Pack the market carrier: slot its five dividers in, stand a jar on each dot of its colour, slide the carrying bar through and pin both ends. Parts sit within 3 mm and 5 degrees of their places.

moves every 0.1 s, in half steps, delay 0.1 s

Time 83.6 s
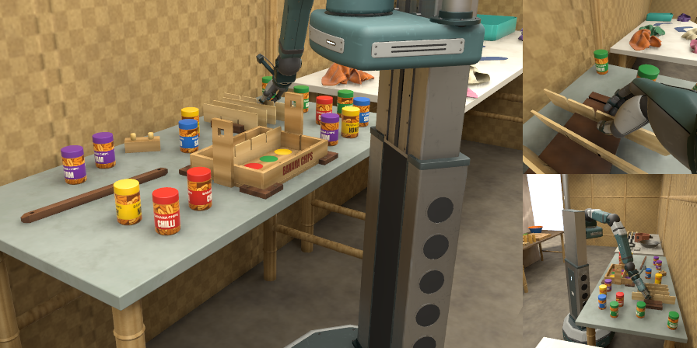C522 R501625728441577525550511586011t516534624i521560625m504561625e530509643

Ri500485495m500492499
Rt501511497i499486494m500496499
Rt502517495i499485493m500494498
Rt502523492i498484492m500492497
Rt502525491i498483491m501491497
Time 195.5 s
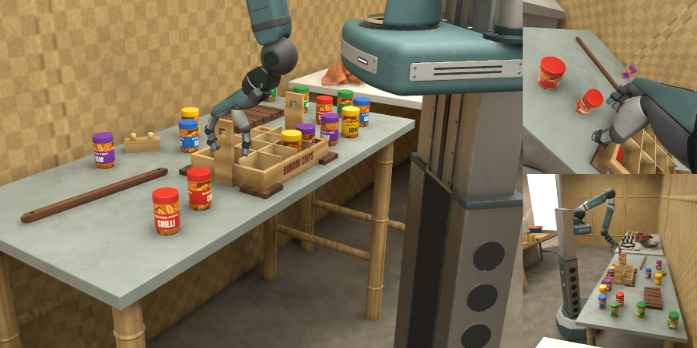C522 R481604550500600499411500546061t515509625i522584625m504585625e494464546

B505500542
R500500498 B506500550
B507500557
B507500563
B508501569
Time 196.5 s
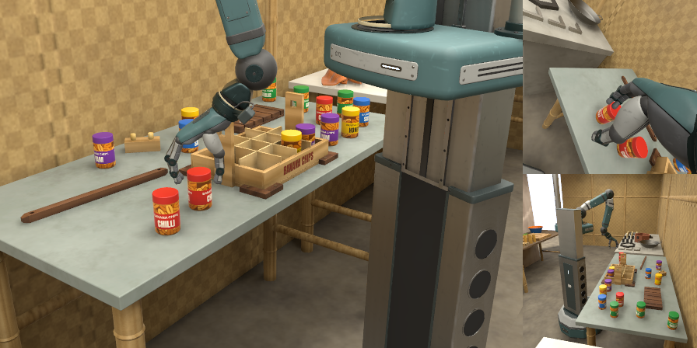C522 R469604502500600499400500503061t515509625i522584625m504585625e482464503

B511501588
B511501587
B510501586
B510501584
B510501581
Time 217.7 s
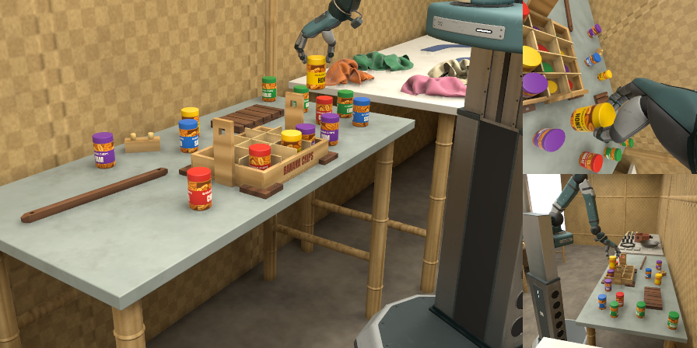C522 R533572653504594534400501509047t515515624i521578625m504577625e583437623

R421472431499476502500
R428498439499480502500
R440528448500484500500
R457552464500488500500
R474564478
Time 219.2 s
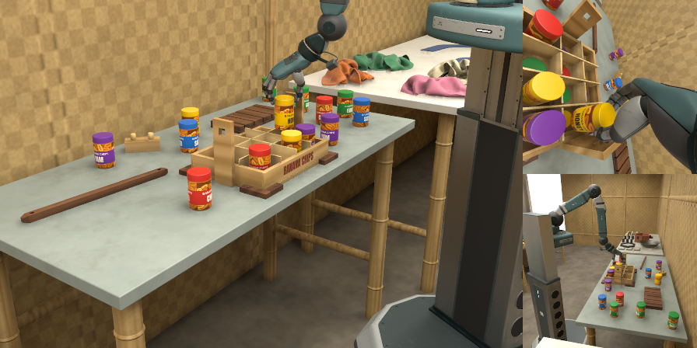C522 R515599638497594534400500491047t515515624i521578625m504577625e558461622

hold
R498512499497504501500
R497528501494506499500
R499544502
R500554500498502499500
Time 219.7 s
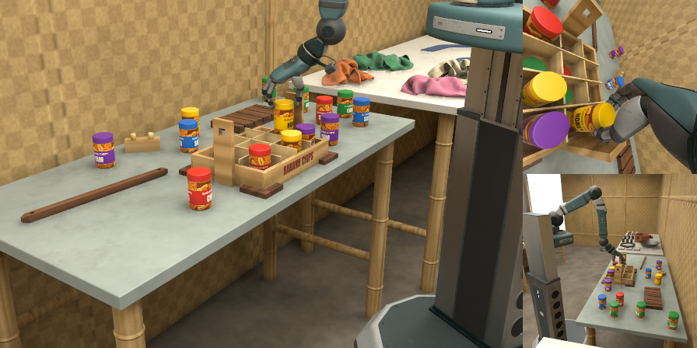C522 R514604638498595532400500494047t515515624i521578625m504577625e556466623

R500554500
R500546500
R501536498
R501526498
R500514500
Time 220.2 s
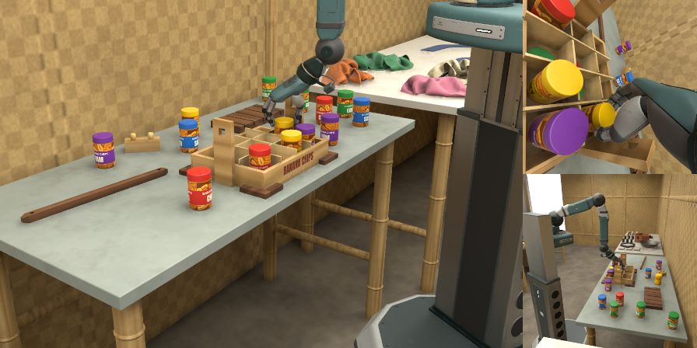C522 R514615638498595531400500494047t515515624i521578625m504577625e551475625

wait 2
Rt501510499i500493499m500497500
Rt500503500i500498500m500499500
Rt500499500i500501500m500501500
Rt500497500i500503500m500503500
Rt500495500i500505500m500505500
Rt500494500i500506500m500507500
Rt500497500m500505500
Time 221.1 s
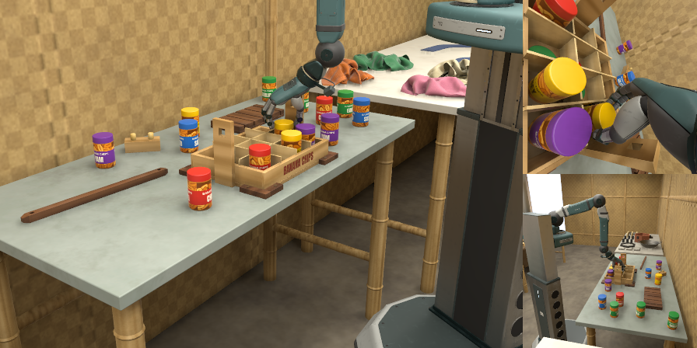C522 R514616638498595531400500494058t515510624i521583625m504582625e551477625

Ri500502500
R500496500
R500476500
R500452500
R500428500
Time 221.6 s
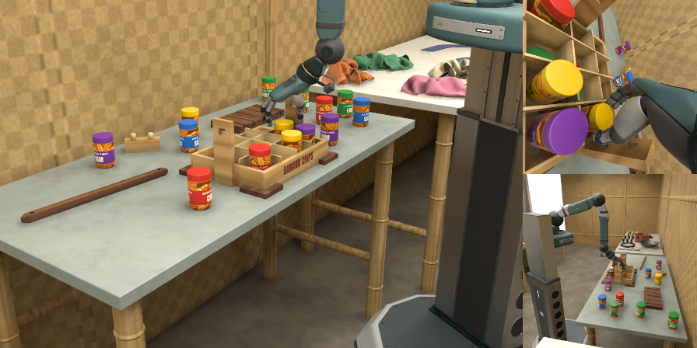C522 R514611638498595531400500494061t515509624i521585625m504584625e553472624

R501416503
R505410513500504500500
R514414528500508500500
R524432551500512500500
R533452575501518498500
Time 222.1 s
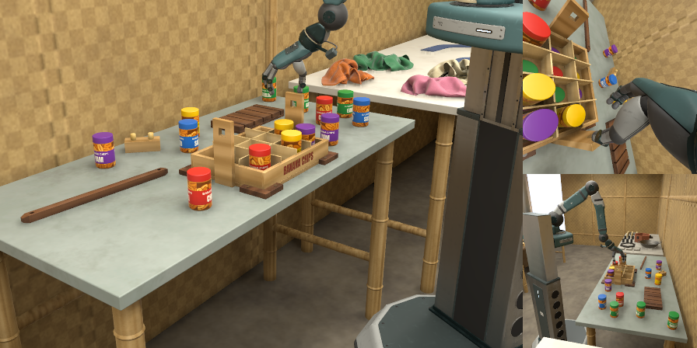C522 R517589644500595532400500499061t515509624i521585625m504585625e565453623

R540480591501522498500
R545500598502524501500
R546512600502524501500
R547516603503524499500
R547516603501524498500
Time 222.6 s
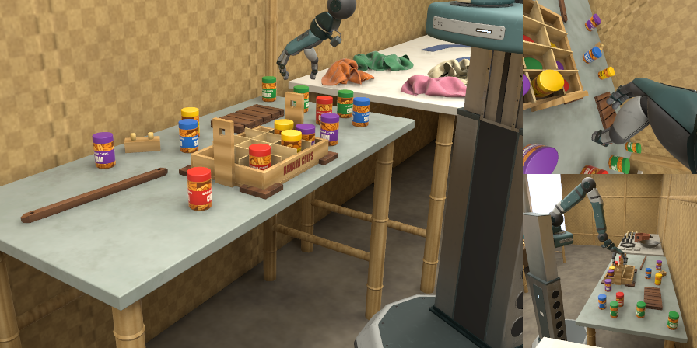C522 R528589668507595532402500520061t515509624i521585625m504585625e572452636

R547516603502524501500
R547516603502524501500
R548516601503522499500
R548514601503522499500
R548516601503520499500
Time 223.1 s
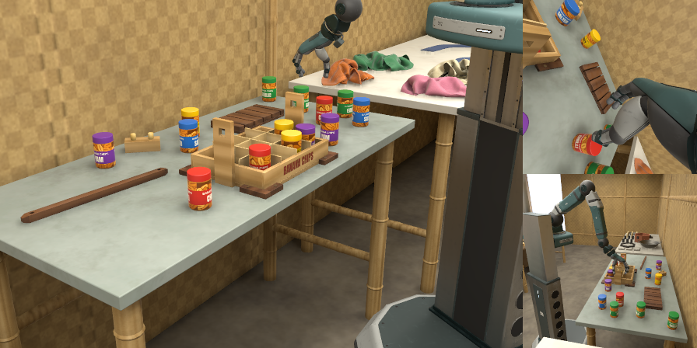C522 R540593695514594530409500541061t515509624i521585625m504585625e579458650

R544524595501518498500
R540536584500516500500
R531550561502512501500
R519560536502506501500
R509558515
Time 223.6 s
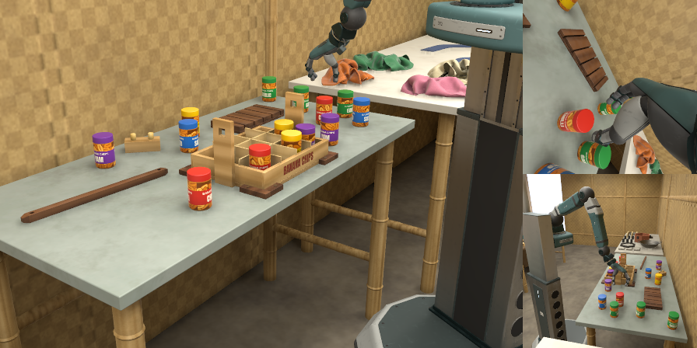C522 R549604713518594529415500552061t515509624i521585625m504585625e583470662

R505546504
R502526501
R500508500500500500500
hold
hold
hold
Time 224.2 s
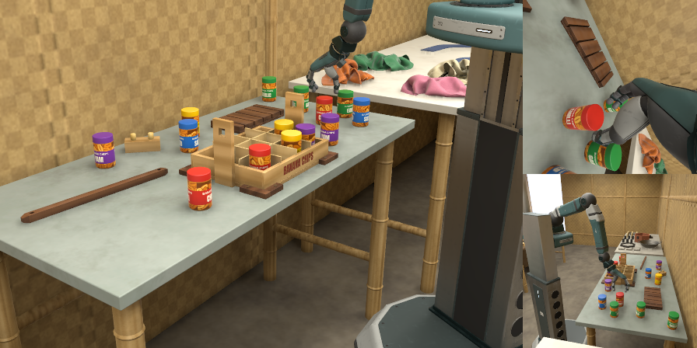C522 R550610714518594529415500552061t515509624i521585625m504585625e582476664

R500516500
R500532500
R500540500
R501536498
R500520500
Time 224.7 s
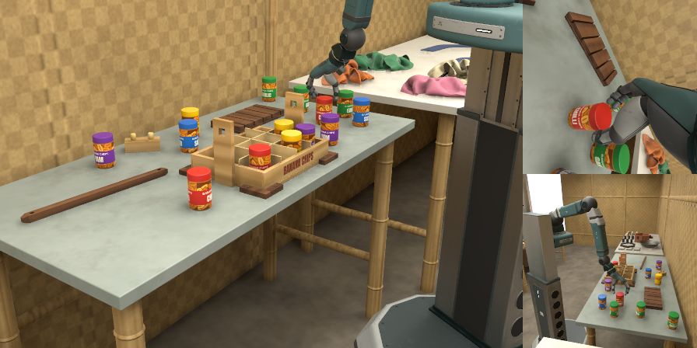C522 R550618714518594529415501552061t515509624i521585625m504585625e581482666

R500506500
hold
hold
Rt500506500i500495500m500495500
hold
Ri500495500m500495500
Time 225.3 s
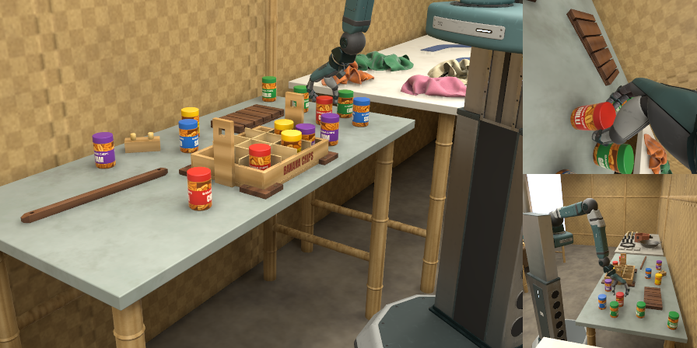C522 R550618714518594529415500552054t515513624i521581625m504581625e580483666

Rt500504500i500495500m500495500
Rt500502500i500498500m500499500
Rt501508499i500495499m500499499
Rt501515498i499492499m500498499
Rt501515498i499491499m500497499
R500496500t501516498i499489499m500495500
R499474497i500488499m500494500
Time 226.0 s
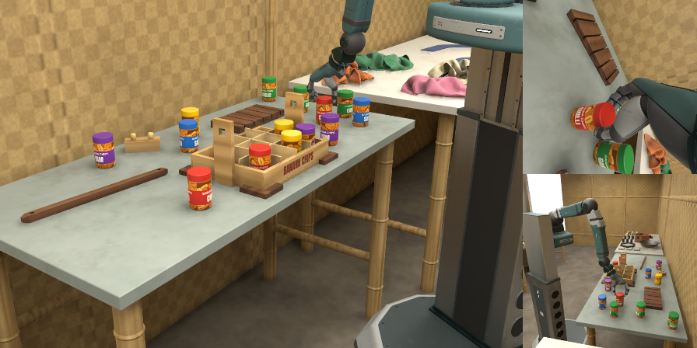C522 R550618714518594529415500552047t515517624i521579625m504578625e580483666

R496450494
R483432478500494500500t501515498
R470428459500490500500t501513498i500490499m500496499
R453440437500484500500t501512498i500492499
R442460421500480500500t501510499m500497499
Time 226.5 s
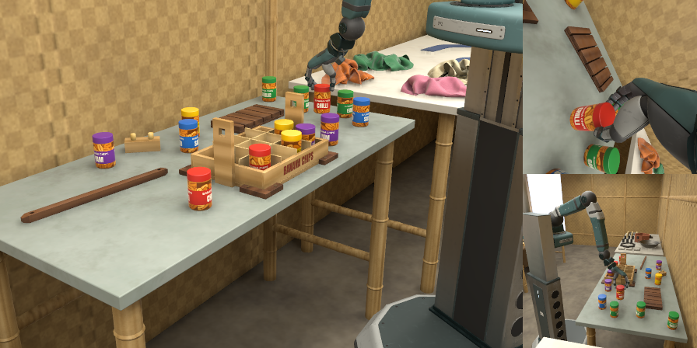C522 R546606710517594530413500549047t515516624i521578626m504577625e580471661

R435470413500478500500i499493499
R433474413500476500500t500509499m500498499
R434474411500476500500t500510499
R434474411498476499500t500511499
R432474410498476499500t501512499i500492499m501497500
